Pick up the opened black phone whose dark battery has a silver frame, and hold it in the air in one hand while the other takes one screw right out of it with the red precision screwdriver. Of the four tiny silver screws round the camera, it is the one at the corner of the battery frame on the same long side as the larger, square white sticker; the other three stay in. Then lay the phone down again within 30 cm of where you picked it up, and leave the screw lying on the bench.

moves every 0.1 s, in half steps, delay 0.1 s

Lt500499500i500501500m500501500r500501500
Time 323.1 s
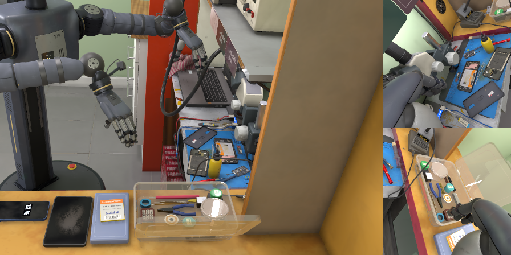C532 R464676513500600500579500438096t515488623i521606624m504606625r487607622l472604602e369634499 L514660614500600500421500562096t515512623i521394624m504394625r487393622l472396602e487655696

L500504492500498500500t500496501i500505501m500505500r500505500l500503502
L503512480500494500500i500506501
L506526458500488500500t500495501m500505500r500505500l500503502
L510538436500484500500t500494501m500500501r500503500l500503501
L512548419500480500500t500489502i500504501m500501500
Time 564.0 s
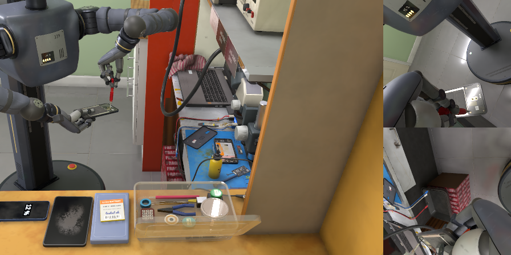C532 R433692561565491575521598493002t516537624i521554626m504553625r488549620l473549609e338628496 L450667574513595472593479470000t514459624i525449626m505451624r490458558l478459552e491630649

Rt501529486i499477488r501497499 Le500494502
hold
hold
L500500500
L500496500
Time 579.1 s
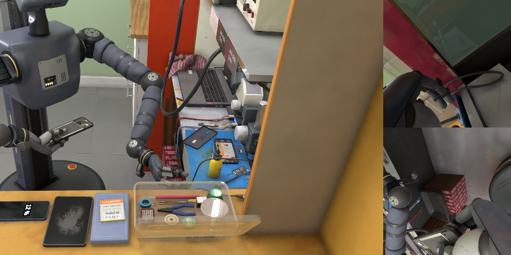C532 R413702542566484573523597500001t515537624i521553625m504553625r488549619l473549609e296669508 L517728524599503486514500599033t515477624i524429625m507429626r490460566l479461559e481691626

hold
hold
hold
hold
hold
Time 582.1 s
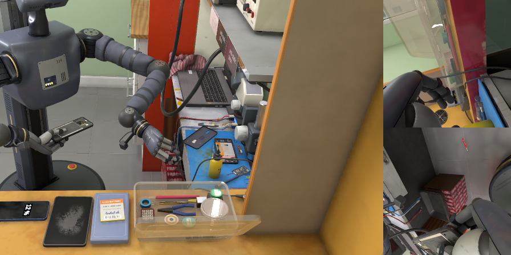C532 R413702542566484573523597500001t515537624i521553625m504553625r488550619l473549609e296669508 L510709532593538499495514599033t515477624i524429625m507429626r490460566l479461559e486680633

hold
Li500499500
Lt500504501i499495501m499503498
Lt500514502i497483502m498517486
Lt500526501i495475501m499524469
Lt501527499i494475499m500523456
Lt500522496i494481496
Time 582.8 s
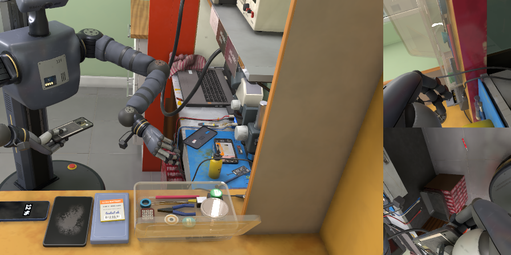C532 R413702542566484573523597500001t515537624i521553625m504553625r488550619l473549609e296669508 L510709532592538500495513599046t515490626i521413628m505446612r490460566l479461559e486680633

Lt500512497
Lm500501494
Lm500499495
hold
L501498502500500502500t500488502i500508501
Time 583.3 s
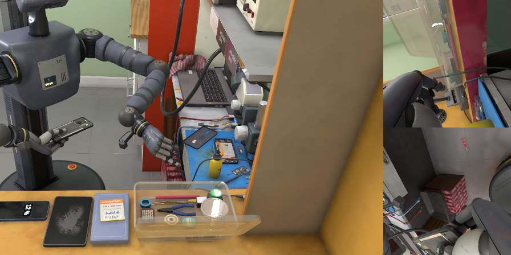C532 R413702542566484573523597500001t515537624i521553625m504553625r488550619l473549609e296669508 L510709532592538500495513599070t515512623i515397625m506457577r490460566l479461559e486680633

L504494507499498506500i500512501
L511490513495494511500t500487501i500511500
L518488519493490519500t500491497e508486516
L524486527491488527500t500491492i500507490
L531480532490486533500t500489485i500512482
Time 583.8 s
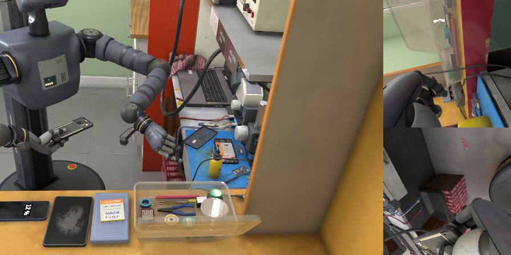C532 R413702542566484573523597500001t515537624i521553625m504553625r488550619l473549609e296669508 L512708535589546502489516598050t515498625i515410625m506456574r490460566l479461559e487678635

R506498501500502500500 L534476535489484536500t501490485i501511484
R516500504 L536476536489482536500t501489489i501509490
R531500508500504500500e532480479 L536478538489482536500t501488494i501510497
R553498509500508500500e551476469 L538480538488482538500i501511500
R571498514502512500500 L538480538488484538500t501489499i501512500
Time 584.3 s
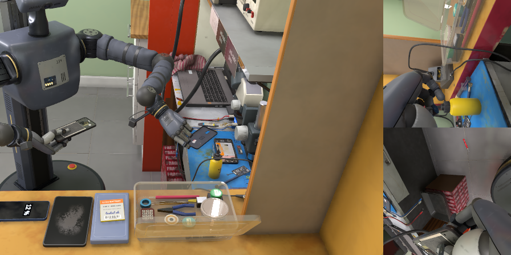C532 R417702542568485572523597499001t515537624i521553625m504553625r488550619l473549609e300667505 L520703544568573508469519593025t516481607i516426608m506456574r490460566l479461559e490676643

R587500515502514500500 L538480536489484536500t501493500i501510500
R597500516501514502500 L537484532489484534500i501506499
R601500517501514502500 L539486526489484534500t501495500i501504500
R602502513500516500500 L540492520491484535500t500499500i500502499
R600504511500516500500 L540496512492484533500t500499498i501508497m500500499r500500498l500500499
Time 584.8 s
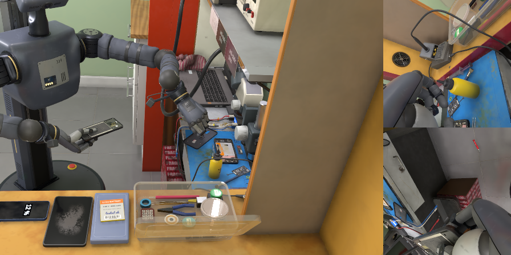C532 R441702546576484564522598498001t515537624i521553625m504553625r488550619l473549609e327657496 L529699553538592508450514585007t518469607i518439608m506457574r490460566l479461559e492674649

R601508509502516500500 L540500506491486529500t500498500i500501500m500500501r499500500l500500501
R601510507502516500500 L542502504491486529500t500497499i500504499m501500500l501500500
R604510505500516502500 L538504505491486527500t501490497i501506497m500500498r500499498l500500498
R604510505500516502500 L532506504493490521500t500499501i500498501m500500501r500500501l500501500
R602510505500516500500 L524506504494492517500t500501501m500500501r500500501l500500501
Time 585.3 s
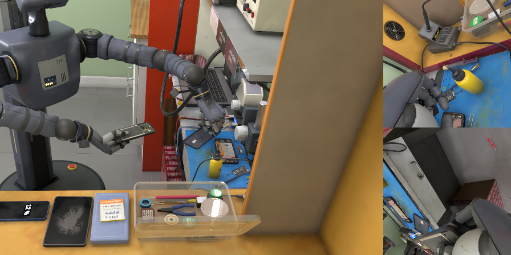C532 R468704549584484552521598496001t515537624i521553625m504553625r488550619l473549609e359649499 L539700555510600503436504577000t518465605i519444606m506457573r490460565l479461559e491673645

R602510505502516500500 L516508502497494512500
R602510505502516500500 L508506500499496506500
R602508505500516500500 L502504500
R598508504500516502500 L500504502
R591508506500512502500
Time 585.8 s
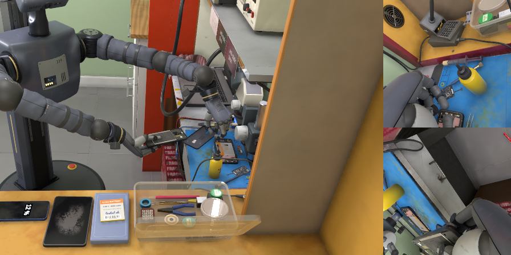C532 R496707550590484540520598494001t515537624i521553625m504553625r488550619l473549609e386648510 L543702556500600500432500573002t518466606i519441608m506457574r490460566l479461560e490673642

R579506507500510500500 L500500500
R564504508500508500500
R554504507
R547502510
R541504510
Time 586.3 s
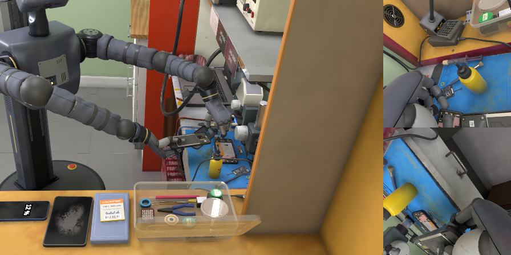C532 R517710553593484533519598493001t515537624i521553625m504553625r488550619l473549609e402652523 L543702556500600500432500573002t518466606i519441608m506457574r490460566l479461560e490673642

R535502509
R525502508
R517500506
R510500502
hold
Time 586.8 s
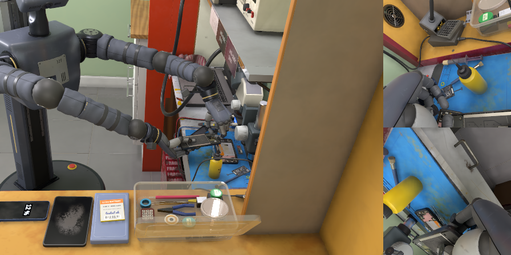C532 R525711555593485533519598493001t515537624i521553625m504553625r488550619l473549609e407656529 L543702556500600500432500573002t518466606i519441608m506457574r490460566l479461560e490673642

hold
hold
hold
L500510502
L500522502
L501526502e502506507
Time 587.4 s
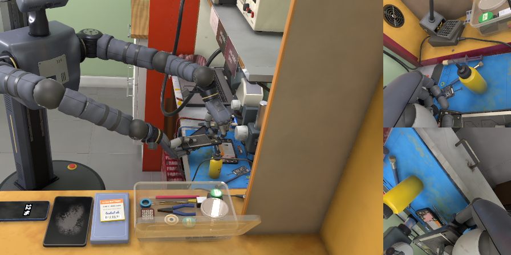C532 R526711555593485533519598493001t515537624i521553625m504553625r488550619l473549609e408657529 L543703556500600500432500573002t518466606i519441608m506457574r490460566l479461560e490674643

L501522502
L500516502
L498514501
L500508502
L500504500
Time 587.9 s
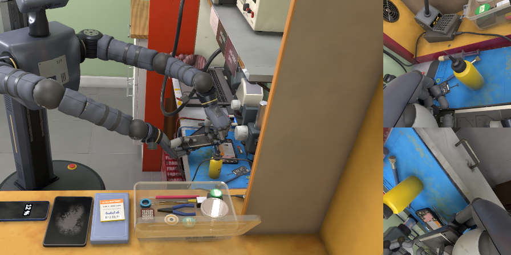C532 R526711555593485533519598493001t515537624i521553625m504553625r488550619l473549609e408657529 L543709556500600500432500573002t518466606i519441608m506457574r490460566l479461560e491676644

hold
hold
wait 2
L500502502
L500504502
L500504502
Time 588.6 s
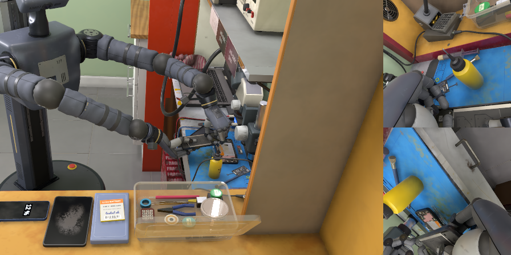C532 R526711555593485533519598493001t515537624i521553625m504553625r488550619l473549609e408657529 L543710556500600500432500573002t518466606i519441608m506457574r490460566l479461560e491676644

L498504500
L498506500
hold
L500502500i499500500
hold
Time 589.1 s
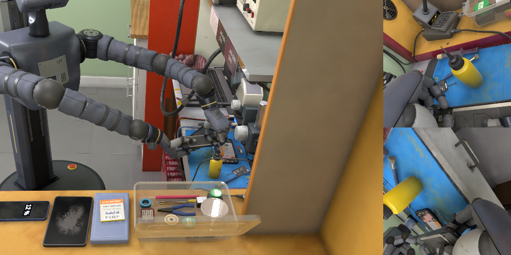C532 R526711555593485533518598493001t515537624i521553625m504553625r488550619l473549609e408657529 L543711556500600500432500573002t518466606i518441608m506457574r490460566l479461560e491677644

hold
Lt500496500i500504500
L500502500t500495500i501505500
hold
Li501505500
Li500504500
Lt500498500
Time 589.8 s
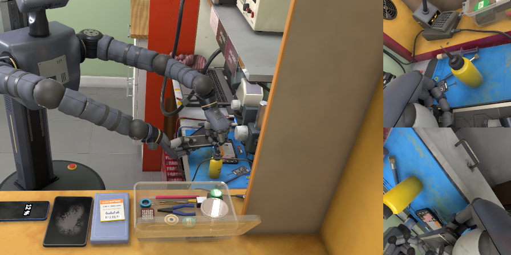C532 R526711555593485533518598493002t515537624i521553625m504553625r488550619l473549609e408657529 L543711556500600500432500573000t518461606i519446607m507457574r490460566l479461560e491677644

Lt500497500
Rt503529487m500495498 L498502501t500496500
Lt500499499i500502499r500500499l500500499
Lt501497497i501504497m500500497r500500497l500500497
L500502500l501500497
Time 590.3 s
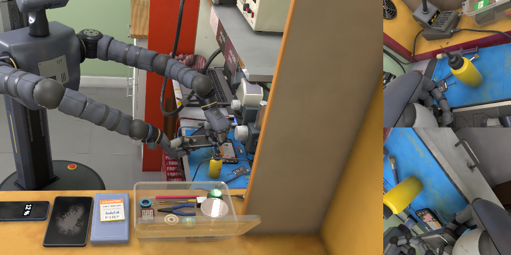C532 R526711555593485533518598493001t516537624i521554625m504553625r488549619l473549609e408657529 L543711556500600500432500573000t517460607i519447608m507457574r490460566l479461560e491677645

Li501505498m500500497r500500497
Lt500496498m500500497r500500497l501499497
Lm500500497
Rt502529487r501497499 Lm500500497r500500497
Lm500500497r500500497l500500498
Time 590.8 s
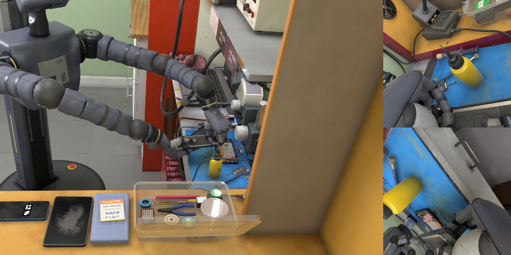C532 R526711555593485533518598493001t516536624i521554625m504552625r488549619l473549609e408656529 L543712556500600500432500573000t518461606i519448608m507457570r490460562l479460555e491677644

hold
Rr500498499 Lm500500497r500499498l500499498
hold
hold
L498496500m500499499r500499499
L498494500
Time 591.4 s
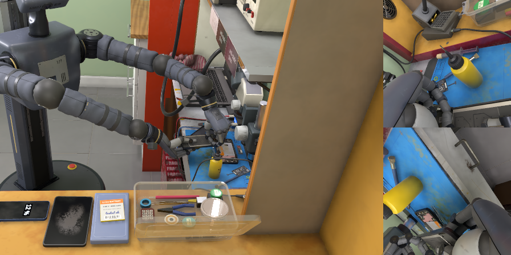C532 R526711555593485533518598493001t516536624i521554625m504552625r488549619l473549609e408656529 L543712556500600500432500573000t518461606i519448608m507456565r490459558l478459553e491677644

L498492500
L498492501
L500492502
L500492500
L500492500
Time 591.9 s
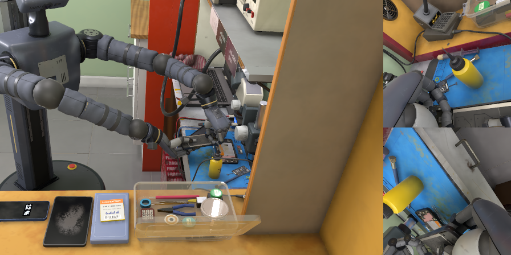C532 R526711555593485533519598493001t515537624i521553625m504553625r488550619l473549609e408657529 L543710556500600500432500573000t517461606i519448608m507456564r490458558l478459552e491677644

R500500502 L498492500
Lr500499499
hold
hold
L500498502500490500500
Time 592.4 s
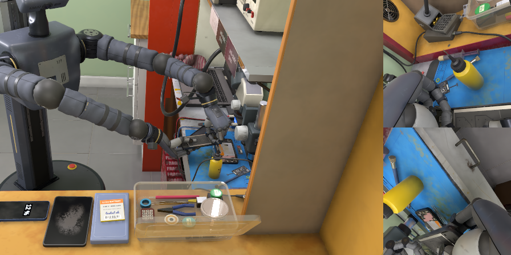C532 R526711555593485533519598493001t515537624i521553625m504553626r488551620l473549609e408657529 L543709556500600500432500573000t517460606i519449608m507456564r490458557l478459552e491676644

L500498502500478500500t500499499i500501498m500500502r500501502l501501501
L500498502500464500500t500503500i499496500r500503504l501502503
L498500500500454500500t500505500i499493500m500501505r500501505l501502506
L498500500500450500500i499493501r500501504
L498500500500450498500l500500504
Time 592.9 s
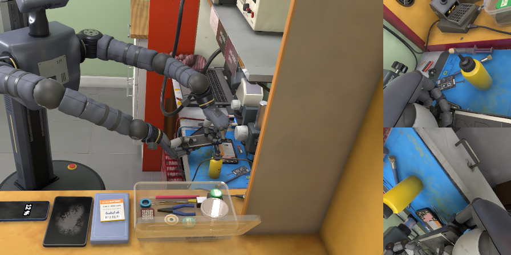C532 R526711555593485533519598493001t515537624i521553625m504553626r488551620l473549609e408657529 L543709557500600500416500554000t517462606i519445608m507456567r490460561l479461555e490675643

L500500502500450498500i500498500m500500502r500500502l500500502
L498500501500450500500m500500502r500500502
L498500501500450500500e485486459
L498500500500450500500m499500504r500500502
L498500501500450500500
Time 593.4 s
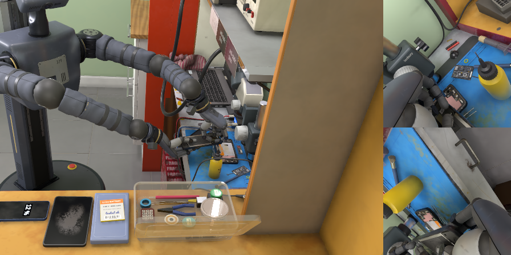C532 R526711555593485533519598493001t515537624i521553625m504553626r488551620l473549609e408656529 L543709557500600500401500510001t517465606i518441608m507457571r490460564l479461559e487674634

L496502501502452500500
L498500500502462500500
L498500500500472500500
L500498502500484498500
hold
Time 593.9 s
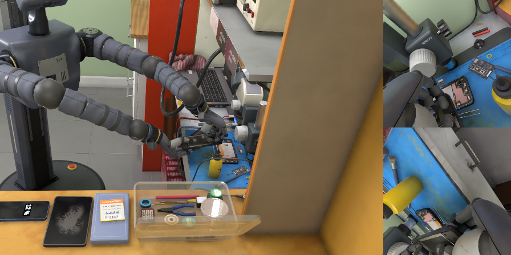C532 R526711555593485533519598493001t515537624i521553625m504553626r488551620l473549609e408656529 L542709557500600500404500472001t517465606i518441608m506457574r490460566l479461559e481671622

L500500500500500500500
hold
hold
L498502500
L499504498
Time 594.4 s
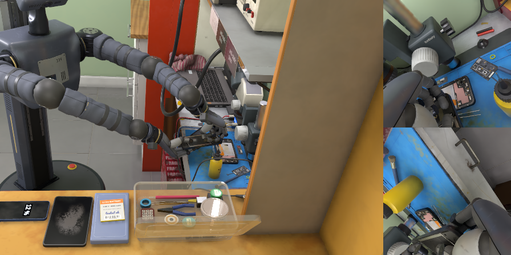C532 R526711555593485533519598493001t515537624i521553625m504553626r488551620l473549609e408656529 L542709557500600500405500469001t517465606i518441608m506457574r490460566l479461559e481671621

L499506498
Rm501494497 L498506500
hold
L500504502
L500504500
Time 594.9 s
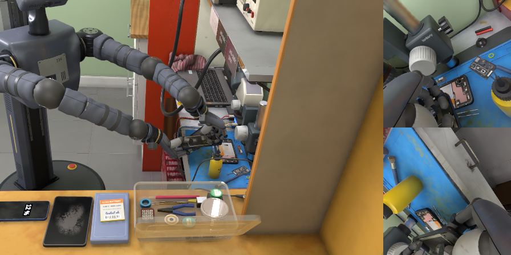C532 R526711555593485533519598493001t515537624i521553625m504553626r488550620l473549609e408656529 L542710557500600500405500470001t517465606i518441608m506457574r490460566l479461559e481671621

L500504500
hold
Li499500500
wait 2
Lt500496501i500505501
L498502500
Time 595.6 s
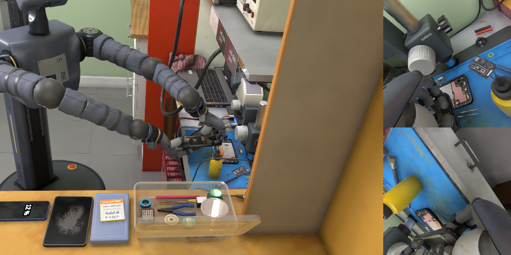C532 R526711555593485533518598493001t515537624i521553625m504553626r488550620l473549609e408656529 L542711557500600500405500470001t517465606i518441608m506457574r490460566l479461559e481672621

hold
L498504501t500498500i501506499
Lt500497500
Lt500497500
L500500500t500496500i500501500
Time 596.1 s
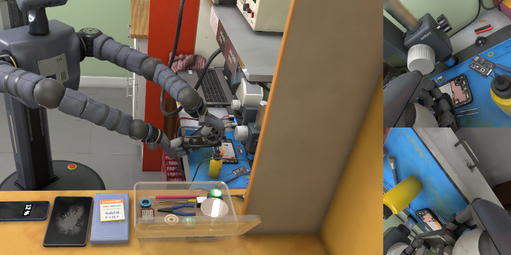C532 R526711555593485533518598493002t515536624i521553625m504553625r488550619l473549609e408656529 L542712557500600500405500470000t517460606i519447608m506457574r490460566l479461559e481672621

Lt500499498i500503498
Lt501497497i501505497m500500497r500500498l500500498
Lt501496496i501507496r500500497
Lt501495497m500500497l501500497
Lt501494497m500500497r500500497
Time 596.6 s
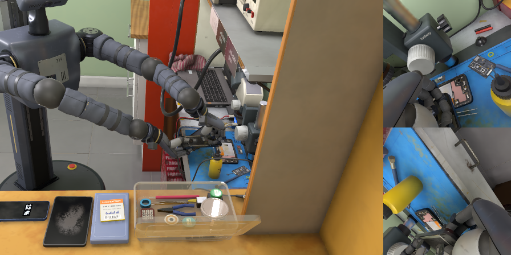C532 R526711555593485533518598493001t515536624i521553625m504553625r488550619l473549609e408656529 L542712557500600500405500469000t517460606i519448608m506457572r490460564l479461558e481672621

Lm500500497r500500497l501499497
L498496500
L498494500m500500497r500500497l500500498
L500492500m500500497l500500498
L500492500t501495497i501505497r499499497l500500498
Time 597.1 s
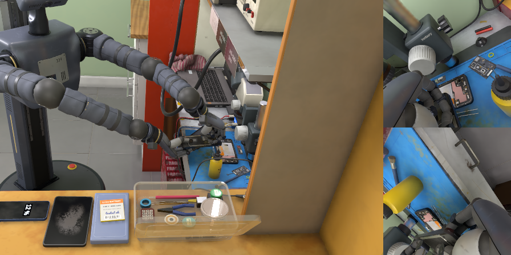C532 R526711555593485533518598493001t515536624i521553625m504553625r488550619l473549609e408656529 L542711557500600500405500469000t517460606i519448608m506457568r491460560l479460554e481672621

L498492500t501497498i501503498m500500497
L498492500i500502499m500499498l500499499
Lm500499500r500499500l500499500
Lr500499501l500499501
Lt500498499i501504498m500500502
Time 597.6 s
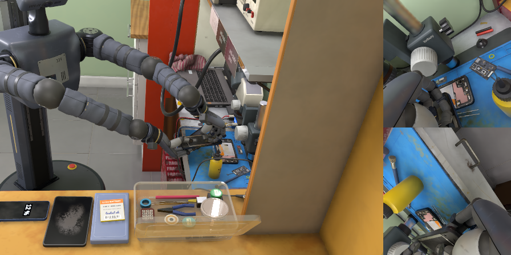C532 R526711555593485533519598493001t515536624i521553625m504553625r488551620l473549609e408656529 L542709557500600500405500469000t518460606i519448608m506456564r490459557l479459552e480671621

Lt500497499m500500501
L500498502
L500494502t500500499i500500498m500500502r500500501l501501501
R498498500 L500492500t500506501i499493499m500501505r500501505l500500502
R490498498 L498486500t500510502i498488500m500500504r500501504l501502505
R477496492 L497480503500502500500t500510503l500501504
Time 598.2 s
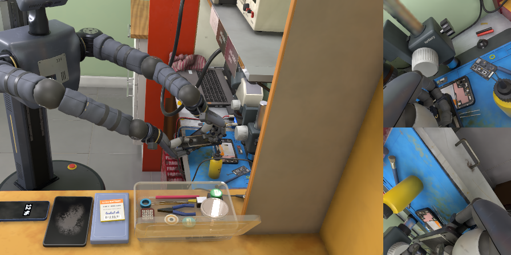C532 R526711555593485533519598493001t515536624i521553625m504553625r488551620l473549609e408656529 L542709557500600500405500469000t518461605i519447607m506456568r490459560l479460554e481670621

R458496485 L494478509500506500500m500500502r500500502l500501504
R441496481 L488480516500512500500t500503499m500500502r500500502l500500502
R423492477 L480486524500518500500i500499500m500500502r500500502
R412488474500498500500 L476490531500522500500m500500502r500500502
R406484472500494500500 L472494536500526500500m500500502
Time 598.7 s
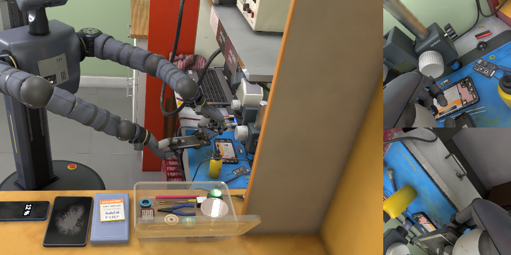C532 R513710551593485533519598493001t515536624i521553625m504553625r488551620l473549609e399650520 L540704560500600500402500478009t518470607i518436608m506456572r490459565l478461559e485671628

R404480472500492498500 L468496537500528502500m500500502
R402478471500492498500 L464498538500528502500e522510576
R402476473500492500500 L457502539500528500500
R401474475500490500500 L447506538500526500500
R401474475500490500500 L439508538501526502500
